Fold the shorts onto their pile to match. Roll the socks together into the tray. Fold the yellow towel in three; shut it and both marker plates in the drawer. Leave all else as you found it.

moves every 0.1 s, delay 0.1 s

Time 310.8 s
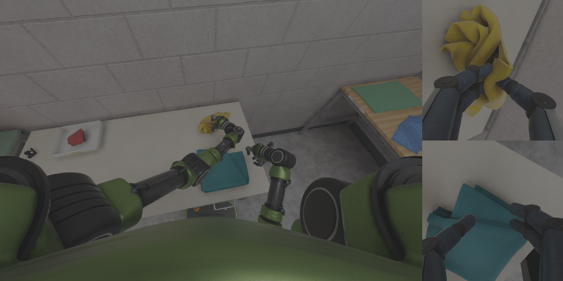C561 R558684323498599516567513427042t500470645i512529647m488529647e547649220 L503695391457571556457429556000t500511645i512493647m488494647e483633290 E500562

R499474499e500475501 L499473499e501474501
R499474499e500475501 L499473499e501474501
R499474499e500475501 L499474499e501474501
R499474499e500475501 L499474499e501474501
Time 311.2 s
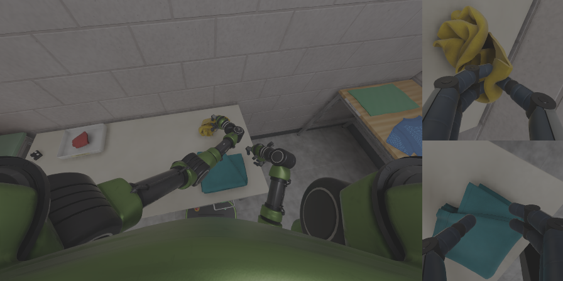C561 R558684323498599516567513427042t500470645i512529647m488529647e547650220 L503695391457571556457429556000t500511645i512493647m488494647e483635290 E500562

R499474499e500475501 L499474499e501474501
R499474499e500475501 L499474499e501474501
R499475499e500475501 L499475498e501473501
R499474499e500475501 L499474498e501473501
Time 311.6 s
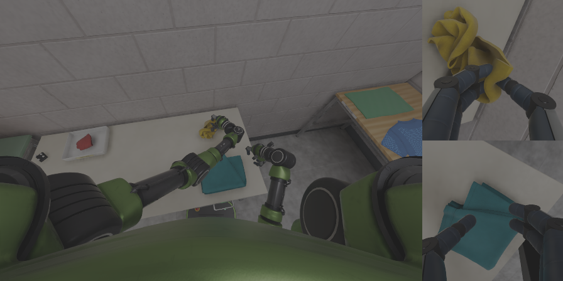C561 R558684323498599516567513427042t500470645i512529647m488529647e547649220 L503695391457571556457429556000t500511645i512493647m488494647e483633290 E500562

R499475499e500474500 L499474499e502472502
R499478499e500474500 L499478499e503470504
R499485499e500480499 L499485499e504475505
L499492499
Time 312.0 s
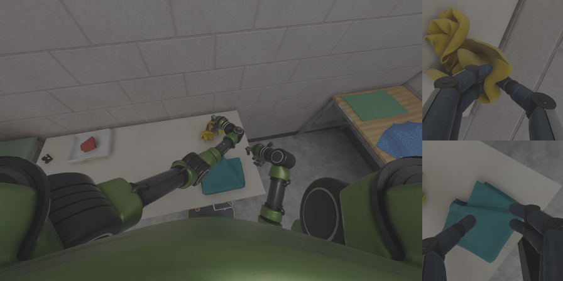C561 R558686323498599516567513427042t500470645i512529647m488529647e547649220 L503697391457571556457429556000t500511645i512493647m488494647e484633291 E500562

hold
hold
hold
hold
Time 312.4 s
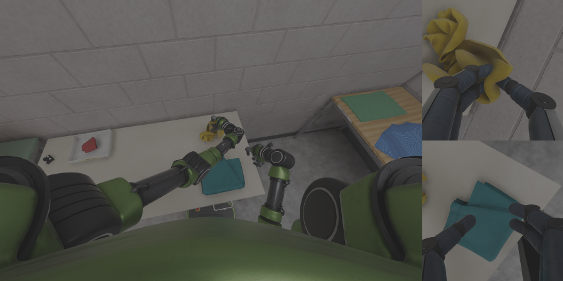C561 R558686323498599516567513427042t500470645i512529647m488529647e547649219 L503697391457571556457429556000t500511645i512493647m488494647e484632291 E500562

hold
L497486498
L494474498501500501500
L492465499
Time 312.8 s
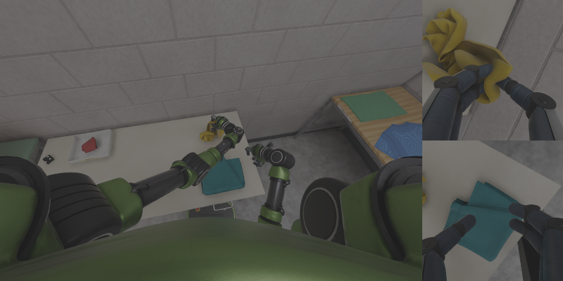C561 R558686323497599516567513427042t500470645i512529647m488529647e547649219 L502693391457571556457429556000t500511645i512493647m488494647e481635288 E500562

R499499498 L490463499
L489462499501499501500
L488462498502499501500
L487461498
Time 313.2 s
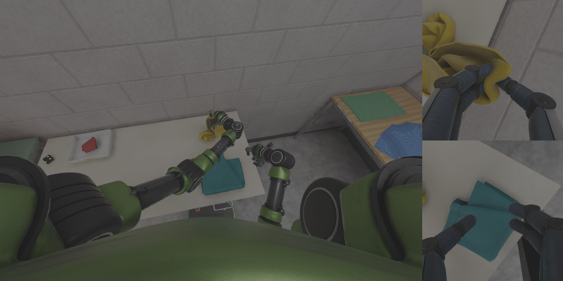C561 R558686323498599516567513427042t500470645i512529647m488529647e547649220 L499680391456570557457428555000t500511646i512493647m488494647e477639284 E500562

L486460498502500501500
L483459498
L482458497502500501500
L480458497i500526485
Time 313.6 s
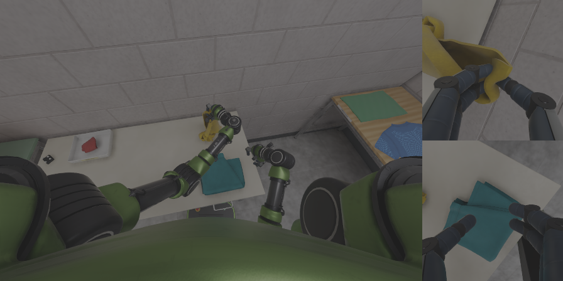C561 R558686323497599516567513427042t500470645i512529647m488529647e547649219 L494665391455568558458427554000t500511646i512493647m488494647e472642281 E500562

L479458497502499502500
L477459497502499502500
L476460496502500502500
L474461496502500502500
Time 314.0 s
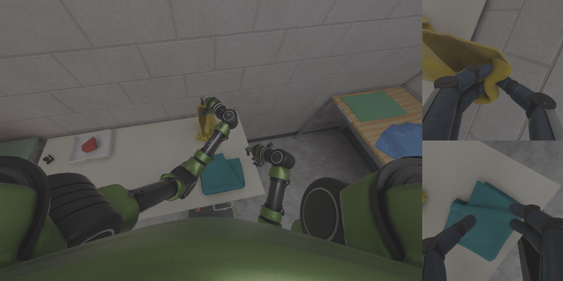C561 R558686323498599516567513427042t500470645i512529647m488529647e547649220 L486651390454567559459425552000t500511646i512493647m488494647e469644279 E500562

L471462496503500502500
L468463495503500502500
L467463495503500502500
L466465494503500502500
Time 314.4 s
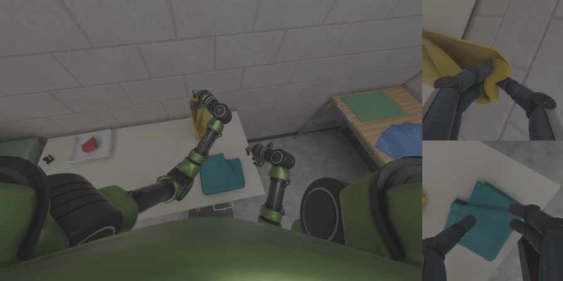C561 R558686323498599516567513427042t500470645i512529647m488529647e547649220 L476638389453564561461423550000t500511646i512493647m488494647e465646278 E500562

L466467494503499502500
L466470494502499502500
L465472494502499502500
L466474494502500502500
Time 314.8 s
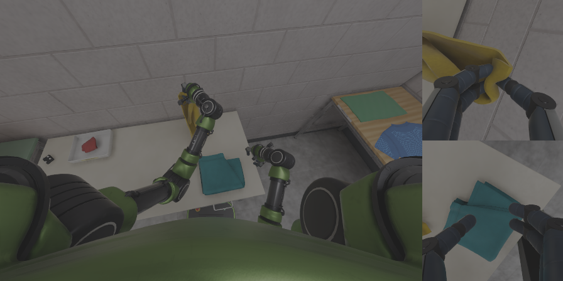C561 R558686323498599516567513427042t500470645i512529647m488529647e547649220 L464627387451561562462421548000t500511646i512493647m488494647e461647277 E500562

L466475494503500502500
L467476494
L467478494502500502500
L467480494502500502500
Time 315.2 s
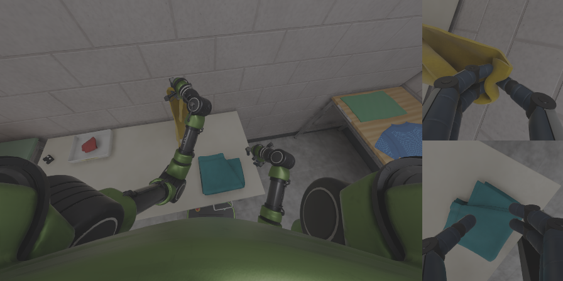C561 R558686323498599516567513427042t500470645i512529647m488529647e547649220 L452618385450559564464419546000t500511646i512493646m488494647e458648276 E500562

L469482494
L479487496
R500499499 L490493497501500501500
hold
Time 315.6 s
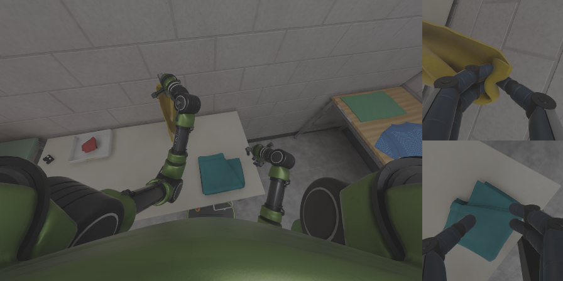C561 R559686323498599516567513427042t500470645i512529647m488529647e547649220 L444614384450558564465418546000t500511646i512493646m488494647e455648275 E500562

hold
hold
hold
hold
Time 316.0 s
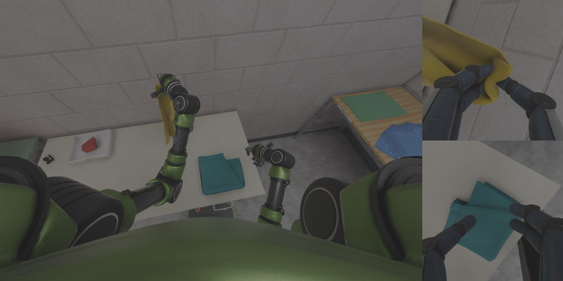C561 R558686323498599516567513427042t500470645i512529647m488529647e547649220 L443613384449557565465418545000t500511646i512493646m488494647e455648275 E500562

hold
hold
hold
hold
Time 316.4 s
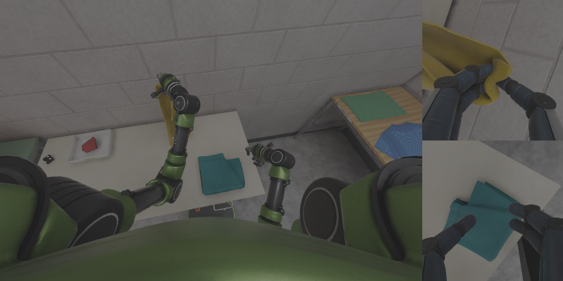C561 R559686323498599516567513427042t500470645i512529647m488529647e547649220 L443613384449557565465418545000t500511646i512493646m488494647e455648275 E500562

hold
hold
hold
hold
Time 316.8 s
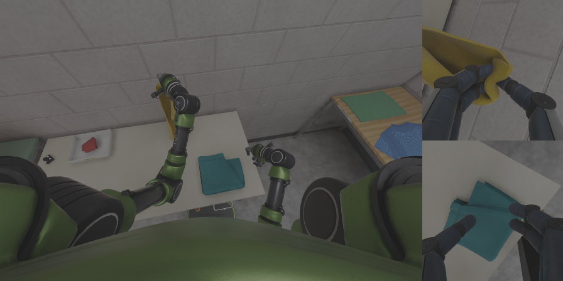C561 R559686323498599516567513427042t500470645i512529647m488529647e547649220 L443613384449557565465418545000t500511646i512493646m488494647e455648275 E500562

hold
hold
hold
hold
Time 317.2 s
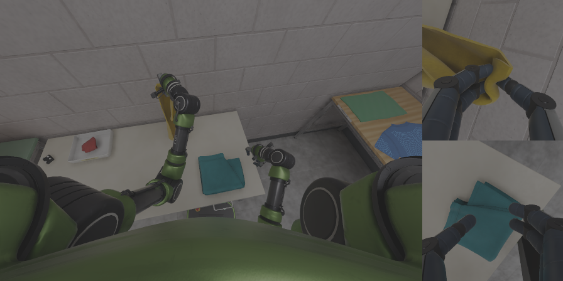C561 R559686323498599516567513427042t500470645i512529647m488529647e547649220 L443613384449557565465418545000t500511646i512493646m488494647e455648275 E500562

hold
hold
hold
hold
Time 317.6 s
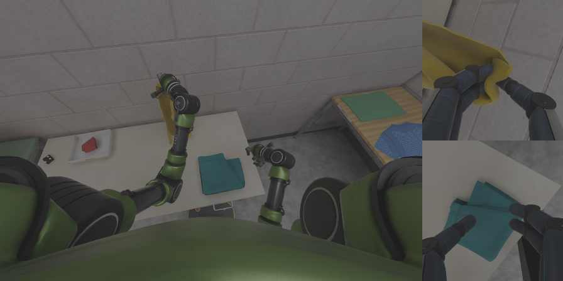C561 R559686323498599516567513427042t500470645i512529647m488529647e547649220 L443613384449557565465418545000t500511646i512493646m488494647e455648275 E500562

hold
hold
hold
hold
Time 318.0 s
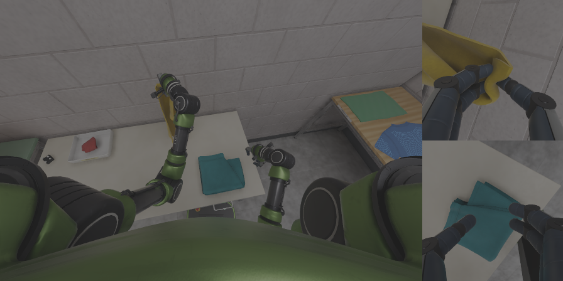C561 R559686323498599516567513427042t500470645i512529647m488529647e547649220 L443613384449557565465418545000t500511646i512493646m488494647e455648275 E500562

hold
hold
hold
hold
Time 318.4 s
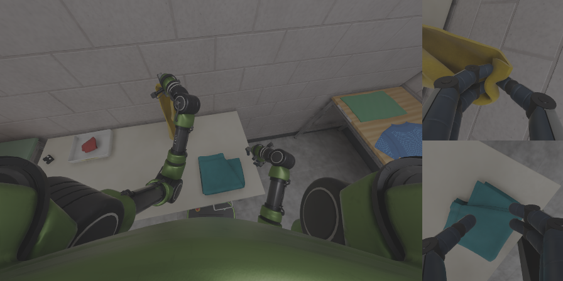C561 R559686323498599516567513427042t500470645i512529647m488529647e547649220 L443613384449557565465418545000t500511646i512493646m488494647e455648275 E500562

hold
hold
hold
hold
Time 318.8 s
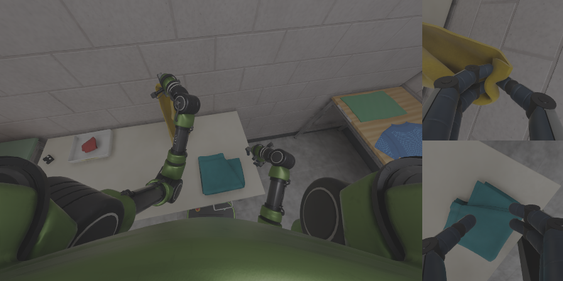C561 R559686323498599516567513427042t500470645i512529647m488529647e547649220 L443613384449557565465418545000t500511646i512493646m488494647e455648275 E500562

hold
hold
hold
hold
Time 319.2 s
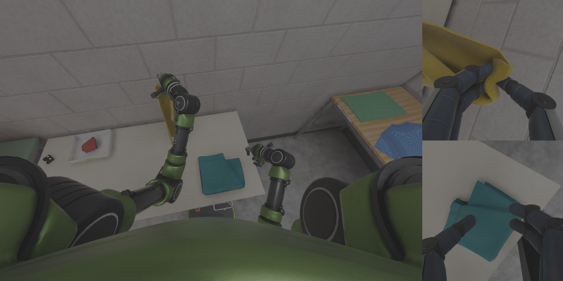C561 R559686323498599516567513427042t500470645i512529647m488529647e547649220 L443613384449557565465418545000t500511646i512493646m488494647e455648275 E500562

hold
hold
hold
hold
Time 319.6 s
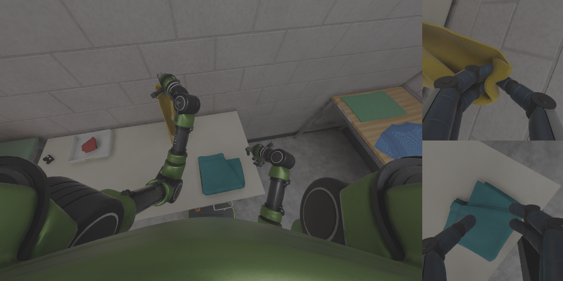C561 R559686323498599516567513427042t500470645i512529647m488529647e547649220 L443613384449557565465418545000t500511646i512493646m488494647e455648275 E500562

hold
hold
hold
hold
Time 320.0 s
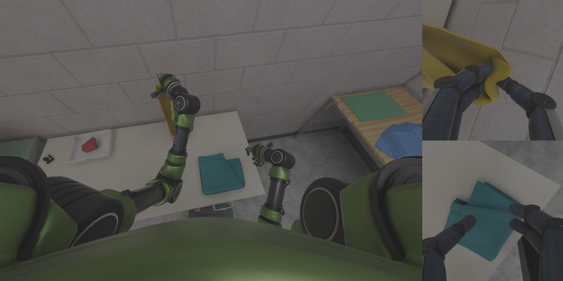C561 R559686323498599516567513427042t500470645i512529647m488529647e547649220 L443613384449557565465418545000t500511646i512493646m488494647e455648275 E500562

hold
hold
hold
hold
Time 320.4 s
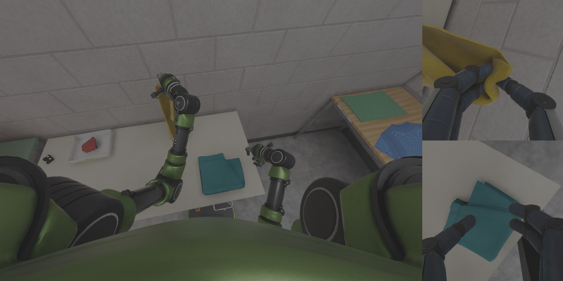C561 R559686323498599516567513427042t500470645i512529647m488529647e547649220 L443613384449557565465418545000t500511646i512493646m488494647e455648275 E500562

hold
hold
hold
hold
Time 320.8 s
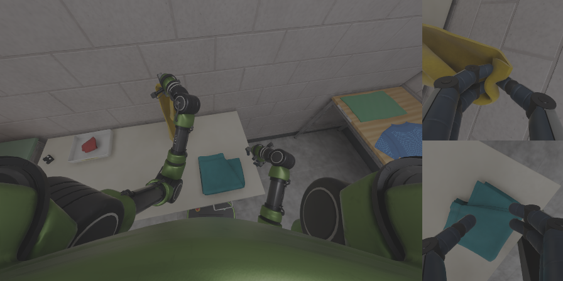C561 R559686323498599516567513427042t500470645i512529647m488529647e547649220 L443613384449557565465418545000t500511646i512493646m488494647e455648275 E500562

hold
hold
hold
hold
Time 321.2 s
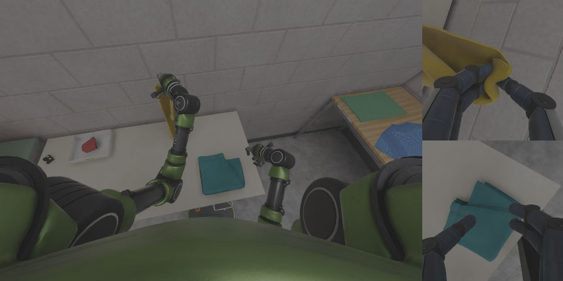C561 R559686323498599516567513427042t500470645i512529647m488529647e547649220 L443613384449557565465418545000t500511646i512493646m488494647e455648275 E500562

hold
hold
hold
hold
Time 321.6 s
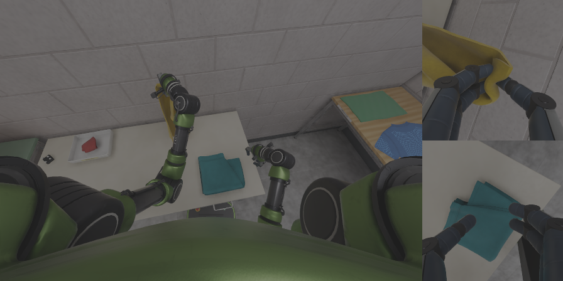C561 R559686323498599516567513427042t500470645i512529647m488529647e547649220 L443613384449557565465418545000t500511646i512493646m488494647e455648275 E500562

hold
hold
hold
hold
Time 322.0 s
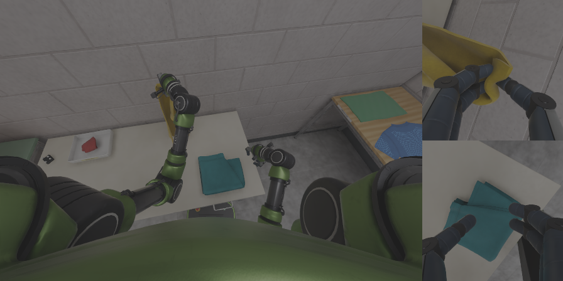C561 R559686323498599516567513427042t500470645i512529647m488529647e547649220 L443613384449557565465418545000t500511646i512493646m488494647e455648275 E500562

hold
hold
hold
hold
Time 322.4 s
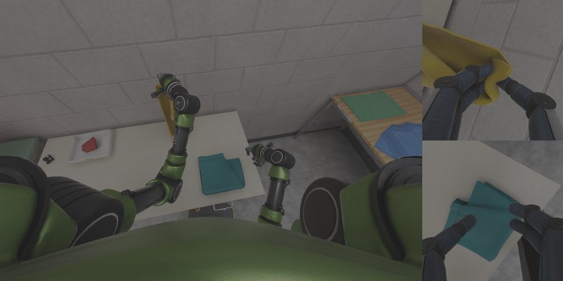C561 R559686323498599516567513427042t500470645i512529647m488529647e547649220 L443613384449557565465418545000t500511646i512493646m488494647e455648275 E500562

hold
hold
hold
hold
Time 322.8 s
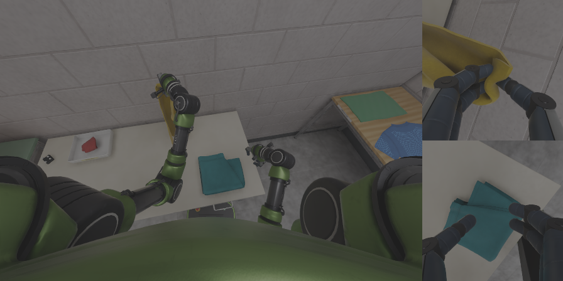C561 R559686323498599516567513427042t500470645i512529647m488529647e547649220 L443613384449557565465418545000t500511646i512493646m488494647e455648275 E500562

hold
hold
hold
hold
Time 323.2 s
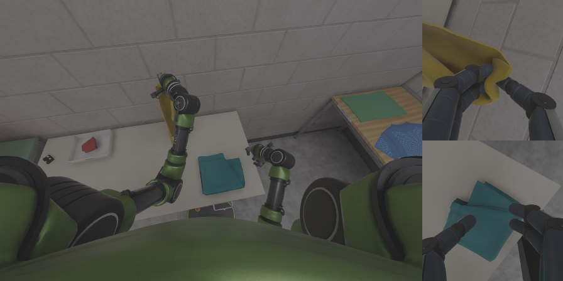C561 R559686323498599516567513427042t500470645i512529647m488529647e547649220 L443613384449557565465418545000t500511646i512493646m488494647e455648275 E500562

hold
hold
hold
hold
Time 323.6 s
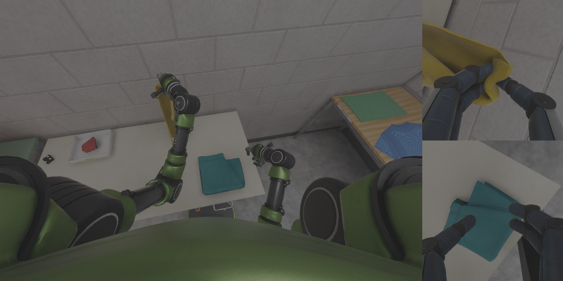C561 R559686323498599516567513427042t500470645i512529647m488529647e547649220 L443613384449557565465418545000t500511646i512493646m488494647e455648275 E500562

hold
hold
hold
hold
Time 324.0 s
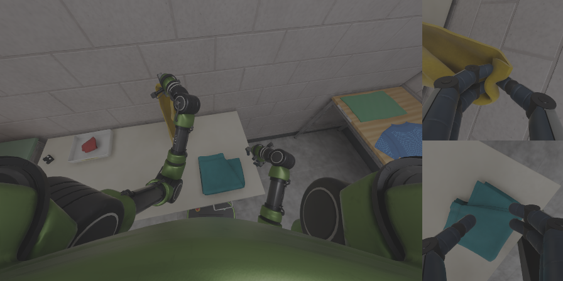C561 R559686323498599516567513427042t500470645i512529647m488529647e547649220 L443613384449557565465418545000t500511646i512493646m488494647e455648275 E500562

hold
hold
hold
hold
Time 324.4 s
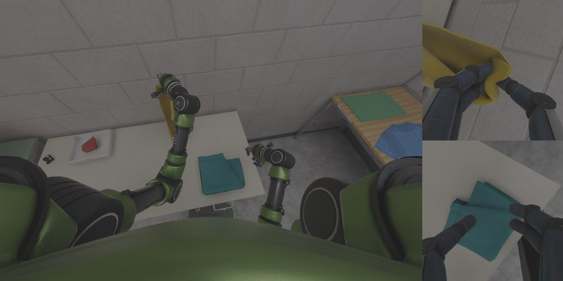C561 R559686323498599516567513427042t500470645i512529647m488529647e547649220 L443613384449557565465418545000t500511646i512493646m488494647e455648275 E500562

hold
hold
hold
hold
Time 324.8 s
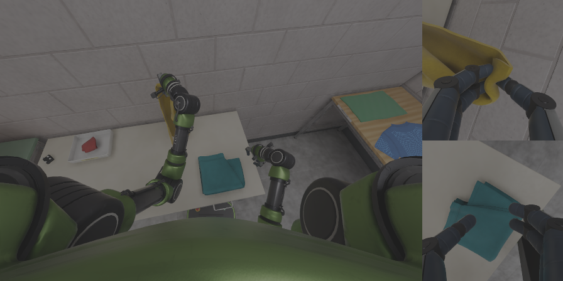C561 R559686323498599516567513427042t500470645i512529647m488529647e547649220 L443613384449557565465418545000t500511646i512493646m488494647e455648275 E500562

hold
hold
hold
hold
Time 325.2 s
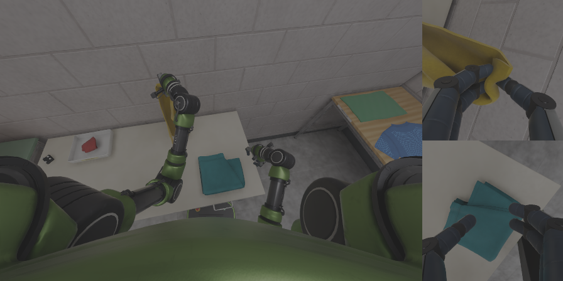C561 R559686323498599516567513427042t500470645i512529647m488529647e547649220 L443613384449557565465418545000t500511646i512493646m488494647e455648275 E500562

hold
hold
hold
hold
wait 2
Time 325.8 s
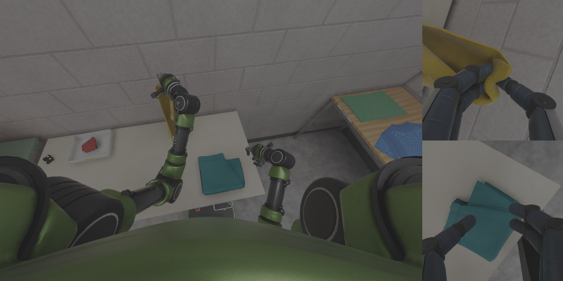C561 R559686323498599516567513427042t500470645i512529647m488529647e547649220 L443613384449557565465418545000t500511646i512493646m488494647e455648275 E500562

hold
hold
hold
hold
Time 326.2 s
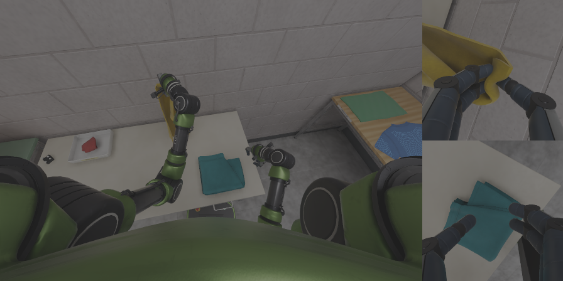C561 R559686323498599516567513427042t500470645i512529647m488529647e547649220 L443613384449557565465418545000t500511646i512493646m488494647e455648275 E500562

hold
hold
hold
hold
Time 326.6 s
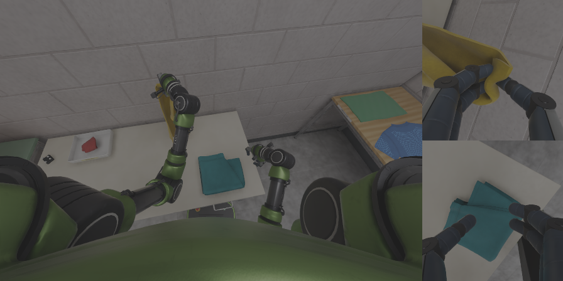C561 R559686323498599516567513427042t500470645i512529647m488529647e547649220 L443613384449557565465418545000t500511646i512493646m488494647e455648275 E500562

hold
hold
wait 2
B498504501
B495511503
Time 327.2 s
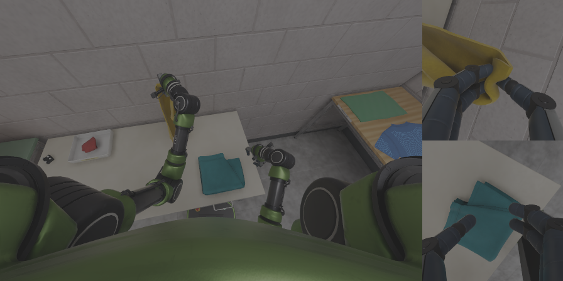C561 R558686323498599516567513427042t500470645i512529647m488529647e547649219 L443613384449557565465418545000t500511646i512493646m488494647e455648275 E500562

B490521506
B485530508
B481538510
L494499495 B478545512
